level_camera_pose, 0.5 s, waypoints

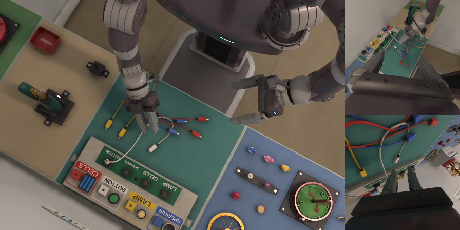R -65 1304 237, 23 63 -74, 90 -43 -8, 29. L 177 1087 266, -81 58 -5, 10 21 97, 94. Base. Camera 1385, 1 98 21, 100 -1 0
R484826309523563426590457492029 L544772317419558495510521597094 B500500500

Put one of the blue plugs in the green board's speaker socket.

R489829311551573455574490567029
